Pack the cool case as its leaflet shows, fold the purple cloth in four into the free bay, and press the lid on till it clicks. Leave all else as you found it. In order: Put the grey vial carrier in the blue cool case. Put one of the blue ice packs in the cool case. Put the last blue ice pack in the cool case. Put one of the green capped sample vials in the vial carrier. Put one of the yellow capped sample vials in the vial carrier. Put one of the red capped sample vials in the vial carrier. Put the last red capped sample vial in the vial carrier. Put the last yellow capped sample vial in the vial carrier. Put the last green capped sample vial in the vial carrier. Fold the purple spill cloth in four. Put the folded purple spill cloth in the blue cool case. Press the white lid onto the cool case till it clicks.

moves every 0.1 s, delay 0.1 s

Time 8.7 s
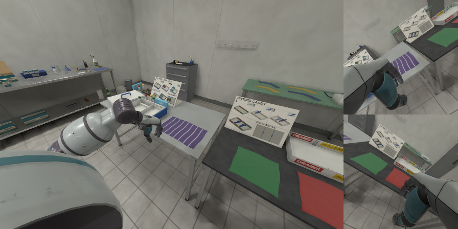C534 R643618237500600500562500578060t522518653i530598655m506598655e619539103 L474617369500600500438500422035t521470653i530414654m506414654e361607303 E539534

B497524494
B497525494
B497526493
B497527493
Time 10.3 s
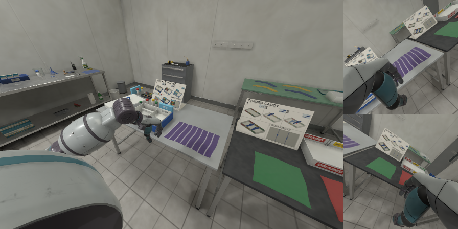C534 R643617237500600500562500578060t522518653i530598655m506598655e620539103 L474617369500600500438500422035t521470653i530414654m506414654e362607303 E539534

B496538490
B496539490
B495539490
B495540490
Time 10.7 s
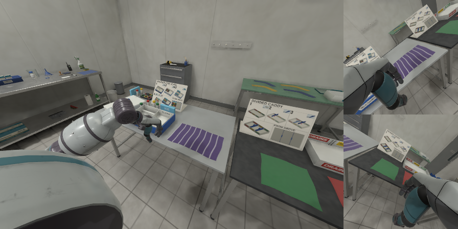C534 R643617237500600500562500578060t522518653i530598655m506598655e618539103 L474617369500600500438500422035t521470653i530414654m506414654e360607304 E539534

B495541490
B495542490
B495542489
B496542489
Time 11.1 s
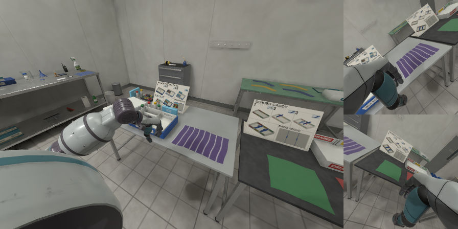C534 R643618237500600500562500578060t522518653i530598655m506598655e619539103 L474617369500600500438500422035t521470653i530414654m506414654e362607303 E539534

B496543489
B495543489
B495543489
B495543489
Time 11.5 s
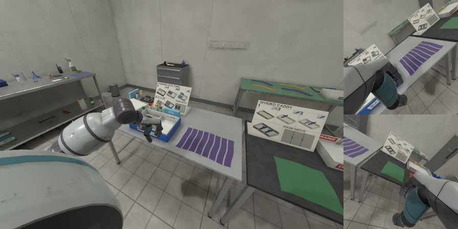C534 R643618237500600500562500578060t522518653i530598655m506598655e617539103 L474617369500600500438500422035t521470653i530414654m506414654e360607304 E539534

B495544489
B495545489
B495545489
B495545488
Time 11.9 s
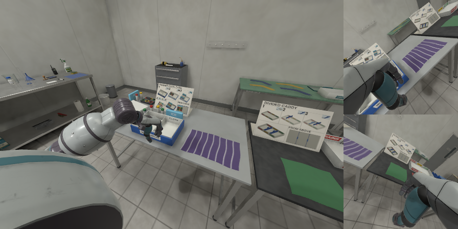C534 R643617237500600500562500578060t522518653i530598655m506598655e617539103 L474617369500600500438500422035t521470653i530414654m506414654e360607304 E539534

B495545488
B495545488
B495545489
B495545489
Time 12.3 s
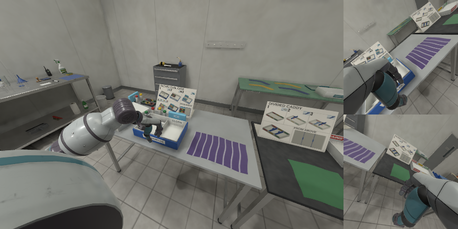C534 R643617237500600500562500578060t522518653i530598655m506598655e620539103 L474617369500600500438500422035t521470653i530414654m506414654e362607303 E539534

B495545489
B495545488
B495545488
B495545489
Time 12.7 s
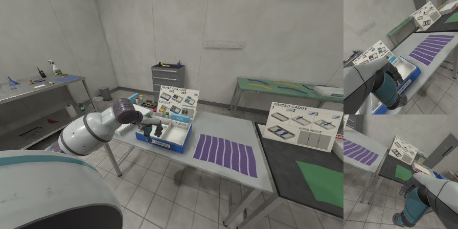C534 R643617237500600500562500578060t522518653i530598655m506598655e617539103 L474617369500600500438500422035t521470653i530414654m506414654e360607304 E539534

B494545489
B495545489
B495545488
B495544489
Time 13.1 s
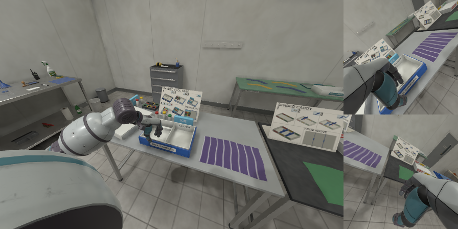C534 R643618237500600500562500578060t522518653i530598655m506598655e617539103 L474617369500600500438500422035t521470653i530414654m506414654e360607304 E539534

B495544489
B495544489
B495544489
B495543489
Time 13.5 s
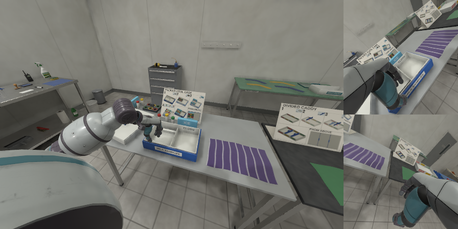C534 R643617237500600500562500578060t522518653i530598655m506598655e619539103 L474617369500600500438500422035t521470653i530414654m506414654e362607303 E539534

B495542489
B495542489
B495542489
B496541490
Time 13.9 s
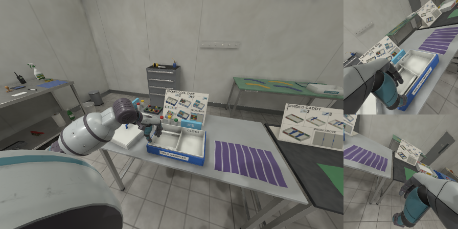C534 R643617237500600500562500578060t522518653i530598655m506598655e620539102 L474617369500600500438500422035t521470653i530414654m506414654e362607303 E539534

B496541490
B496540490
B495540490
B495539490
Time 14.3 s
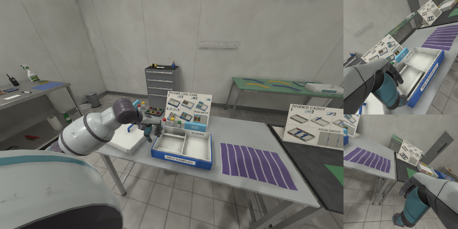C534 R643617237500600500562500578060t522518653i530598655m506598655e620539102 L474617369500600500438500422035t521470653i530414654m506414654e362607302 E539534

B495538490
B496537490
B496536491
B496536491
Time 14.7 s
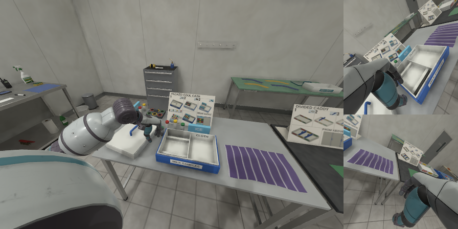C534 R643617237500600500562500578060t522518653i530598655m506598655e620539103 L474617369500600500438500422035t521470653i530414654m506414654e362607303 E539534

B496535491
B496535491
B496534492
B496533492
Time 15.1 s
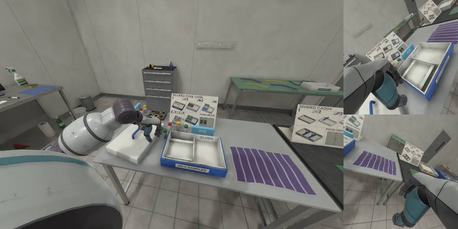C534 R643617237500600500562500578060t522518653i530598655m506598655e620539102 L474617369500600500438500422035t521470653i530414654m506414654e362607303 E539534

B496532492
B497531492
B497530492
B497529492
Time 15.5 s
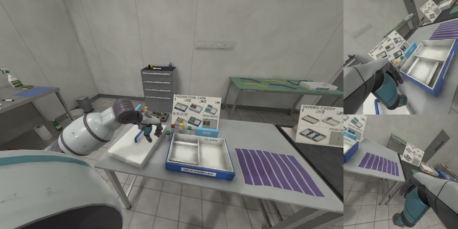C534 R643617237500600500562500578060t522518653i530598655m506598655e620539102 L474617369500600500438500422035t521470653i530414654m506414654e362607303 E539534

B496528493
B497527494
B497526494
B497525493
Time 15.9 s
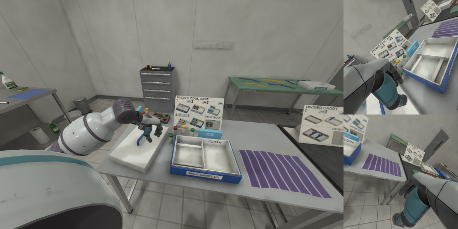C534 R643617237500600500562500578060t522518653i530598655m506598655e620539102 L474617369500600500438500422035t521470653i530414654m506414654e362607303 E539534

B497524493
B497522494
B497521495
B498520495
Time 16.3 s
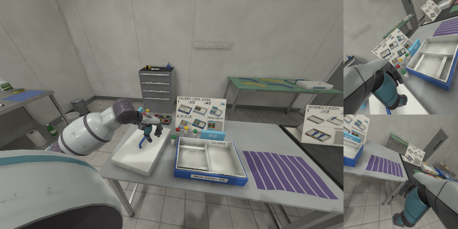C534 R643617237500600500562500578060t522518653i530598655m506598655e620539102 L474617369500600500438500422035t521470653i530414654m506414654e362607302 E539534

B498520495
B498519495
B498517496
B498516496
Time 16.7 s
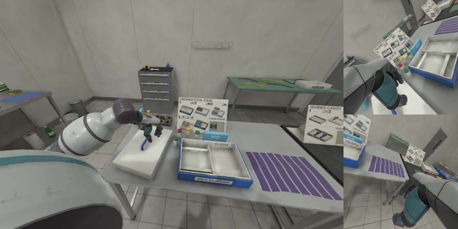C534 R643617237500600500562500578060t522518653i530598655m506598655e619539102 L474617369500600500438500422035t521470653i530414654m506414654e362607302 E539534

B498515496
B498514496
B499512497
B499511498
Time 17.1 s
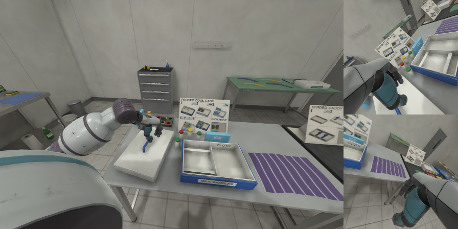C534 R643617237500600500562500578060t522518653i530598655m506598655e620539103 L474617369500600500438500422035t521470653i530414654m506414654e362607303 E539534

B499509498
B499508498
B499507498
B499507498
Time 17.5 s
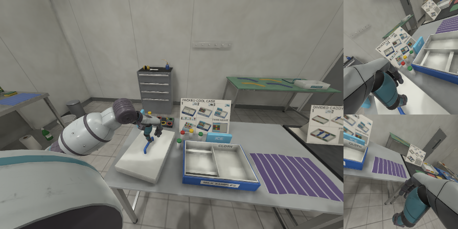C534 R643617237500600500562500578060t522518653i530598655m506598655e620539102 L474617369500600500438500422035t521470653i530414654m506414654e362607302 E539534

B499505499
B500504499
hold
hold
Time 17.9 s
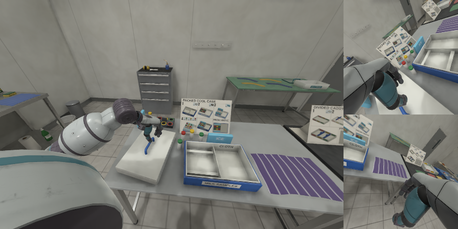C534 R643617237500600500562500578060t522518653i530598655m506598655e620539102 L474617369500600500438500422035t521470653i530414654m506414654e362607303 E539534

hold
hold
hold
hold
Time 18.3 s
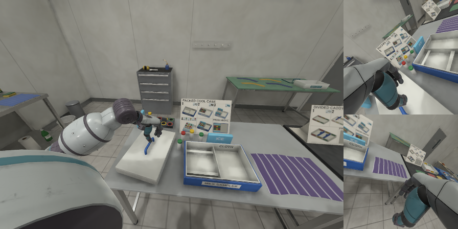C534 R643618237500600500562500578060t522518653i530598655m506598655e619539103 L474617369500600500438500422035t521470653i530414654m506414654e361607303 E539534

L500490504
L501482510
L503488527500498500500
L504503544500496500500
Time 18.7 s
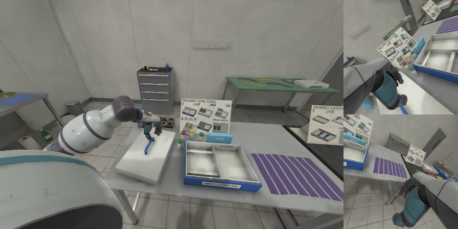C534 R643617237500600500562500578060t522518653i530598655m506598655e620539103 L474614371500600500438500422035t521470653i530414654m506414654e362605305 E539534

L505512555500493500500
L505514557500491500500
L505515557501490500500
L505515556501491500500
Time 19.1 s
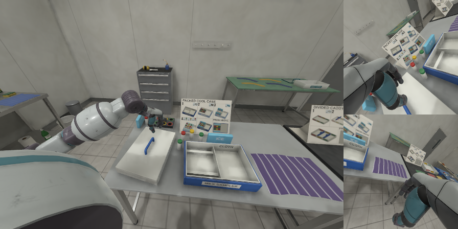C534 R643617237500600500562500578060t522518653i530598655m506598655e620539102 L475616390500600499445499417035t521470653i530414654m506414654e365598316 E539534

L506516556501492500500
L506516557501492499500
L506517557501492499500
L506516557502492500500
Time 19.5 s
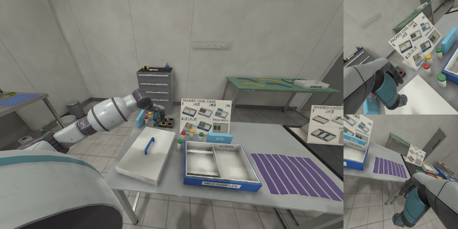C534 R643617237500600500562500578060t522518653i530598655m506598655e620539103 L477623413500600499455499411035t521470653i530414654m506414654e372594328 E539534

L506516556502492500500
L507516556502492500500
L507517556501492500500
L507517557501492500500
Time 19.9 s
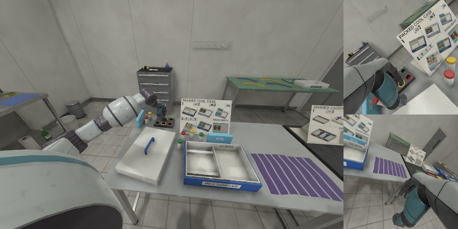C534 R643617237500600500562500578060t522518653i530598655m506598655e620539103 L478628433500600499464499407035t521470653i530414654m506414654e386600337 E539534

L506517556502491500500
L506517553502490500500
L506516546502492500500
L505515538502495501500
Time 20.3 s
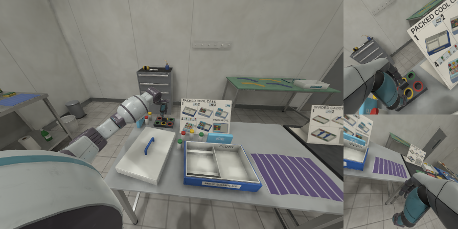C534 R643617237500600500562500578060t522518653i530598655m506598655e620539102 L480635458500600498477499403035t521470653i530414654m506414654e404604346 E539534

L504514529
L503514522
L502510512
hold
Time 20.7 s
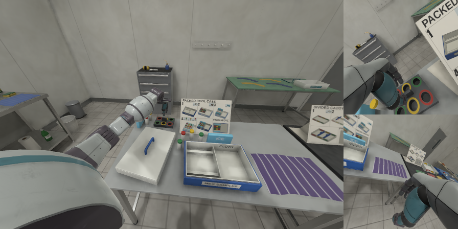C534 R643617237500600500562500578060t522518653i530598655m506598655e619539102 L481641471500600499481499402035t521470653i530414654m506414654e415605351 E539534

hold
hold
hold
hold
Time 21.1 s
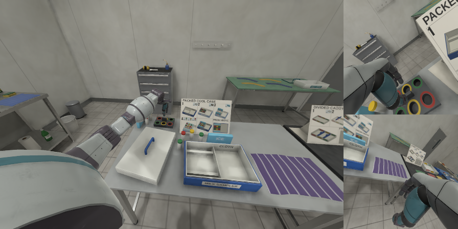C534 R643617237500600500562500578060t522518653i530598655m506598655e620539103 L482642472500600500481500402035t521470653i530414654m506414654e416605351 E539534

L498511502500498499500
L496521504500497499500
L496529503500497500500
L498528503500498500500
